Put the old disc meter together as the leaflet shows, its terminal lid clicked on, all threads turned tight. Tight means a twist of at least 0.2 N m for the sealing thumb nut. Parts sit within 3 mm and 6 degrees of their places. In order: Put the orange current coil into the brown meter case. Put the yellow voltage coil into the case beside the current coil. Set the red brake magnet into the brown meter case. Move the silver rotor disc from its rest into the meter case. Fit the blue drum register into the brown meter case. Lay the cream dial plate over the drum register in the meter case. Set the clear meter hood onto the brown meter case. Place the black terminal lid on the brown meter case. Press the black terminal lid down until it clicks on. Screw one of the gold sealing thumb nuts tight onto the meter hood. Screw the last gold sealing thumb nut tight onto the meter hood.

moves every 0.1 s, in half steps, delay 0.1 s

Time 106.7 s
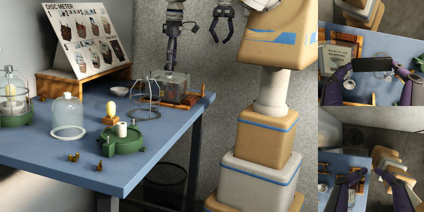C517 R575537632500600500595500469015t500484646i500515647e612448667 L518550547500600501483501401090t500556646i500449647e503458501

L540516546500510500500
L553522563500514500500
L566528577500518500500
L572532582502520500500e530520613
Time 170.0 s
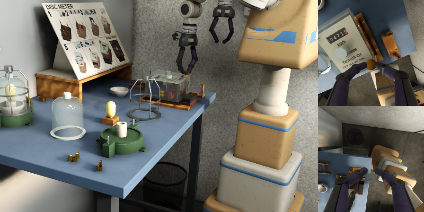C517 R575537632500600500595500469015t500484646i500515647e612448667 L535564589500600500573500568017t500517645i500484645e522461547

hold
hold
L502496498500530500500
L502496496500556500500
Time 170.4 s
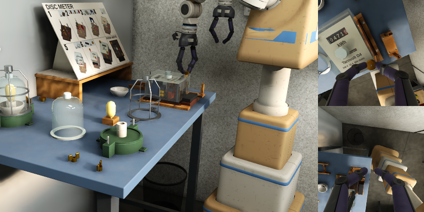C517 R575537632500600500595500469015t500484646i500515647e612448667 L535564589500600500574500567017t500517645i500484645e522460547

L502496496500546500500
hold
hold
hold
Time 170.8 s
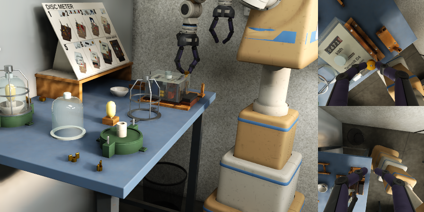C517 R575537632500600500595500469015t500484646i500515647e612448667 L535564589500600500588500547017t500518645i500484645e522459547

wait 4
Lt500486494i500520491
Lt500499500i500501500
Lt500502500i500498500
Lt500504500i500497500
Lt500504500i500497500
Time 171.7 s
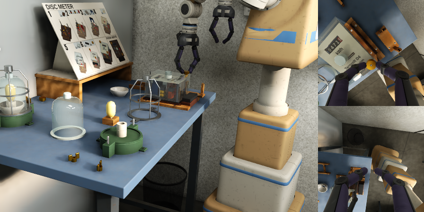C517 R575537632500600500595500469015t500484646i500515647e612448667 L536564589500600500588500547023t500520645i500481646e522459547

Lt500503500i500497500
Li500497500
Lt500502500i500497500
Li500497501
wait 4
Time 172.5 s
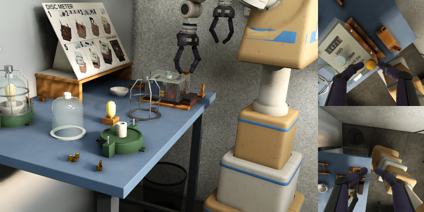C517 R575537632500600500595500469015t500484646i500515647e612448667 L535564589500600500589500546034t500526646i500475647e522459547

Lt500501501
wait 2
L502480498
L500460496500498500500t500503500i500497500
L489442491498484498500
L477440483496468496500
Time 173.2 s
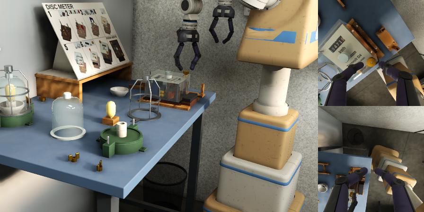C517 R575537632500600500595500469015t500484646i500515647e612448667 L535557589501600500587500550038t500528646i500473647e522455544

L463460474492448494500
L452482466489434491500
L448498465489428489500
L446498463491426486500
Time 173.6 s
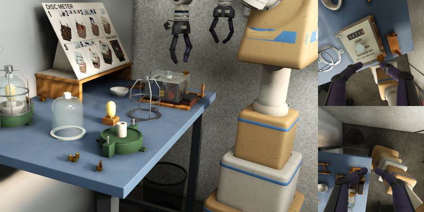C517 R575537632500600500595500469015t500484646i500515647e612448667 L526552583508600495558499581040t500529646i500472647e516455537

L446498461493424486500
L448498461495426486500
L448500461495426486500
L448498463499426484500
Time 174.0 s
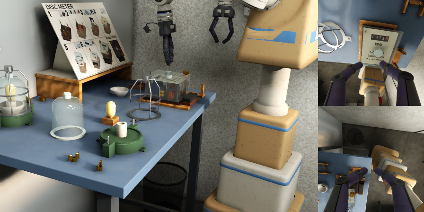C517 R575537632500600500595500469015t500484646i500515647e612448667 L516552577519598498515499599040t500529646i500472647e510459529

L448498463501426484500
L448498461503426486500
L450498461503426486500e476524417
L450498461507428488500e481526413
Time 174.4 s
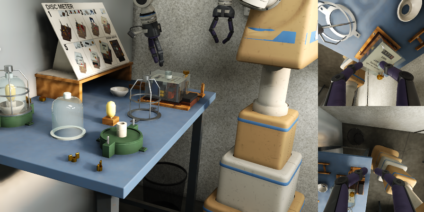C517 R575537632500600500595500469015t500484646i500515647e612448667 L505552570527595512463499593040t500529646i500472647e502464513

L450498461509426487500e487528409
L452498460509426489500
L452498462512426491500
L452498462514426491500
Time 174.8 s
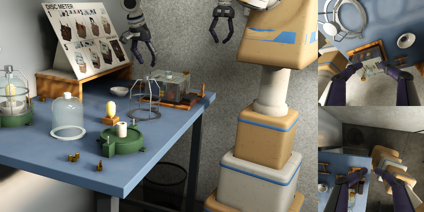C517 R575537632500600500595500469015t500484646i500515647e612448667 L495552562524592531421500562040t500529646i500472647e499470494

L458498466514432493500
L462498470512438495500
L473498479508454498500
L483498487506470500500
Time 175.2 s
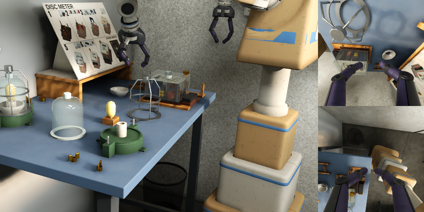C517 R575537632500600500595500469015t500484646i500515647e612448667 L485553555508587548401500517040t500529646i500472647e502477473

L494496494504486500500
hold
L502496500
hold
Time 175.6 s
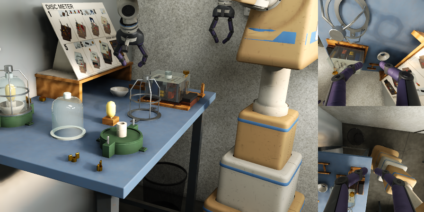C517 R575537632500600500595500469015t500484646i500515647e612448667 L483552555505586550401500510040t500529646i500472647e503478471

hold
hold
L504496502
L506496504
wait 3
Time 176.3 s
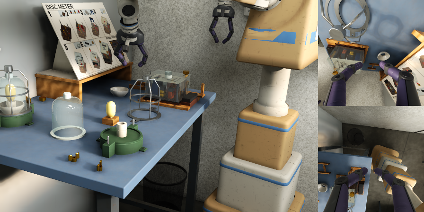C517 R575537632500600500595500469015t500484646i500515647e612448667 L484552555505586550401500510040t500529646i500472647e503478471

B500502497
B498510489
B496520476
B495531463
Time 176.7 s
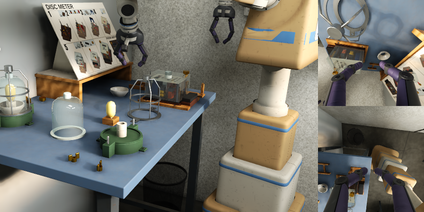C517 R576538630500600500594500466015t500484646i500515647e614448663 L483552556507586550401500514040t500529646i500472647e499478471

B494541451
B493549443
B492556435
B493559431
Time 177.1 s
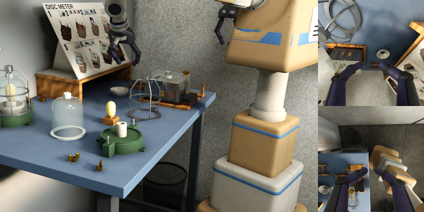C517 R579537620500600500589500454015t500484646i500515647e620448651 L477552558513586549404500527040t500529646i500472647e485478472

B493561428
L500498500 B492559430
B492556433
B493552439
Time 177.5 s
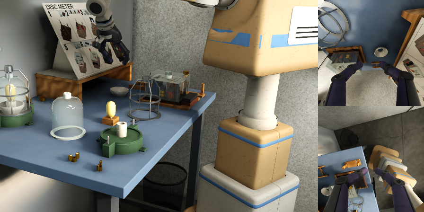C517 R581537601500600500577500436015t500484646i500515647e629448620 L467552565524586544412500547040t500529646i500472647e454478480

B494543450
B495535460
B496524472
B498513484
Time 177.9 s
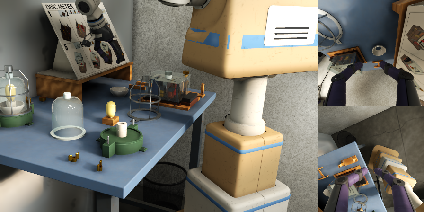C517 R580537592500600500569500428015t500484646i500515647e630448607 L463553568529586541418500557040t500529646i500472647e442478485

hold
hold
hold
hold
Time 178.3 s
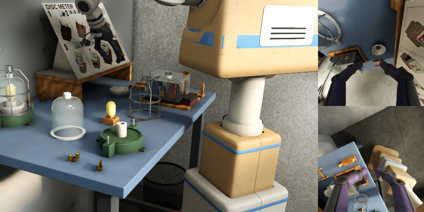C517 R581537592500600500568500426015t500484646i500515647e631448603 L464552570529586541419500558040t500529646i500472647e439478487

L498498494
R502498498 L489500485500494500500
L474504469500488500500
L451508444500480500500
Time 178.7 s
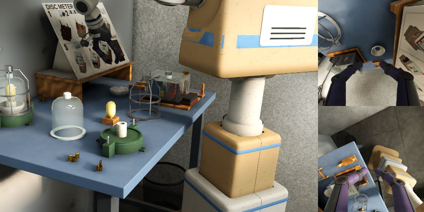C517 R580537591500600500568500426015t500484646i500515647e630448603 L461553568528586542417500556040t500529646i500472647e439478486

L432512425500474500500
L413516414500466500500
L400520417500462500500
L387518440500458502500
